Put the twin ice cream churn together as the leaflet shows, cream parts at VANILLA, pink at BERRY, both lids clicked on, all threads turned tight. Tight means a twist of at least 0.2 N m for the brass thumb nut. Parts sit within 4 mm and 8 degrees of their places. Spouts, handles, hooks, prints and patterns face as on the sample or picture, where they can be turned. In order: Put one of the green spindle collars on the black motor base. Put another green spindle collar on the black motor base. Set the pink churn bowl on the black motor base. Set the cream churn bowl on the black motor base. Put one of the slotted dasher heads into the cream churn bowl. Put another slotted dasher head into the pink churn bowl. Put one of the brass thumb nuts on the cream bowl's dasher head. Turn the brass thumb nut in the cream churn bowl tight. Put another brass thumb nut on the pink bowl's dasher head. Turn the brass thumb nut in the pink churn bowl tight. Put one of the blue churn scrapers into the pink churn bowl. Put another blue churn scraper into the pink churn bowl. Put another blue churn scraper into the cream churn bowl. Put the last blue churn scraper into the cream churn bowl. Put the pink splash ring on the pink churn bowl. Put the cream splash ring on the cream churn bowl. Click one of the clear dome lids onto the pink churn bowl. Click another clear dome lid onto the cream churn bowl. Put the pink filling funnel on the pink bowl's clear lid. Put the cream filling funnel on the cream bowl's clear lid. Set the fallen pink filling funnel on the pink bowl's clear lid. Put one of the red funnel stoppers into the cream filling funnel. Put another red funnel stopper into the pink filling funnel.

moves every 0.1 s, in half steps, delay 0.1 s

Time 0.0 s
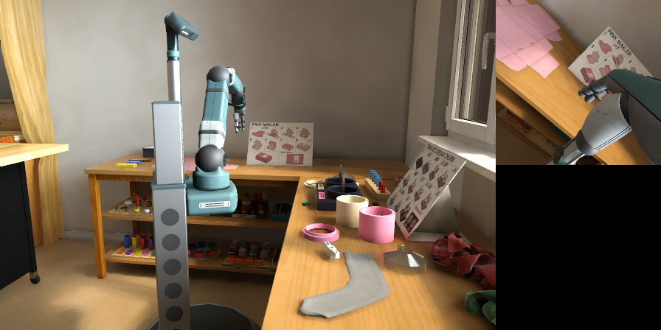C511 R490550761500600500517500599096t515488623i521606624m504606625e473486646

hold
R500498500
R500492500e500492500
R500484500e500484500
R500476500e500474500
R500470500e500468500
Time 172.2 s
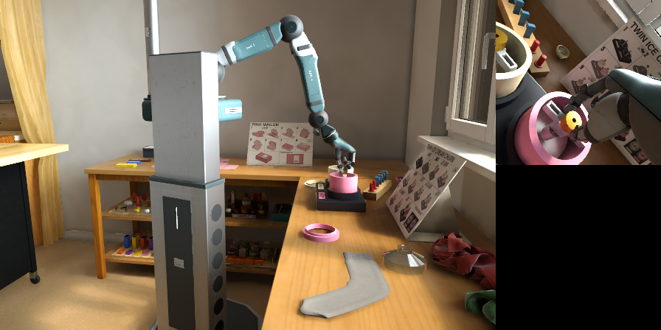C511 R599578633500600500600500499003t503534625i528559626m506544570e541442630

Rt513509497i493490496
Rt513511496i493490495
Rt513512495i494489495
Rt512514495i495488495
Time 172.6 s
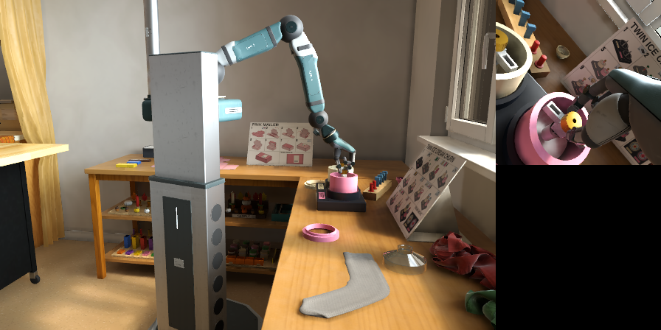C511 R599578634500600500600500499009t510530624i520564626m506544570e542442630

Ri497487496
Rt504499500i496501500
Rt503496500i498504500
Rt502495500i499505500
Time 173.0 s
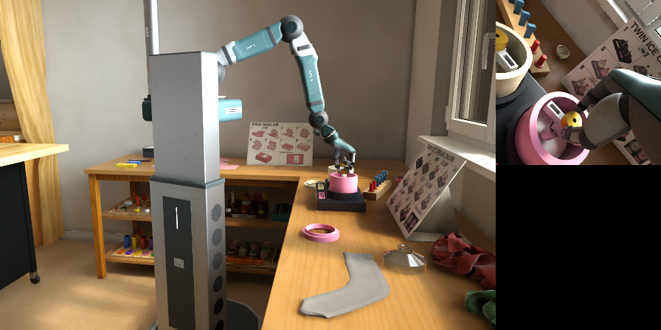C511 R599578633500600500600500499012t516528624i515566626m506544570e542442630

Rt497496500i503504500
Rt489499500i509500500
Rt484504500i515495500
Rt484508500i515492500
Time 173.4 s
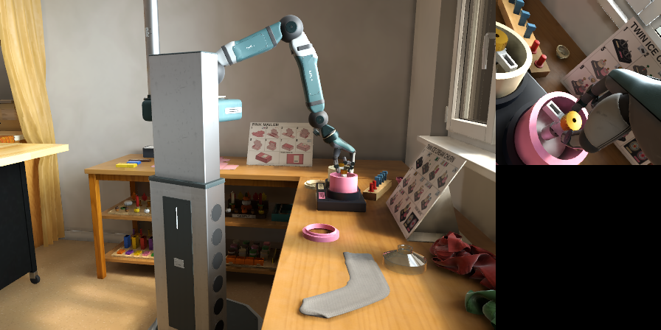C511 R599578633500600500600500499016t507525624i524568626m506544570e541442630

Rt492509500i508492500
Rt502512499i499489498
Rt510514498i493486496
Rt511513498i492486496
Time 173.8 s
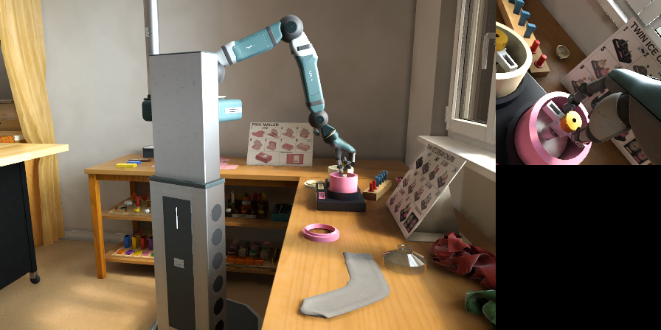C511 R599578633500600500600500499001t501535624i530558625m506544570e541442630

Rt511508499i493490497
Rt512508499
Rt512508498i493491496
Rt513509497
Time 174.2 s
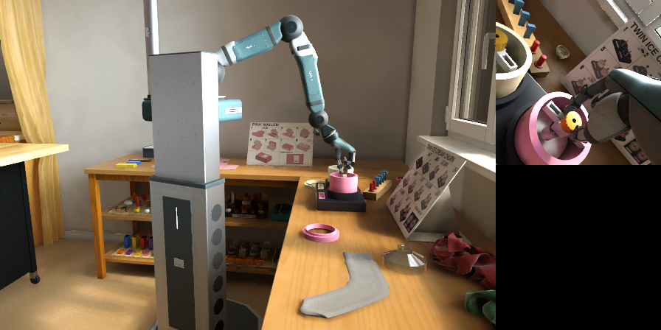C511 R599578633500600500600500499004t504533625i527560626m506544570e541442630

Rt513510496i493490495
Rt513512496i493489495
Rt513513496
Ri496487496
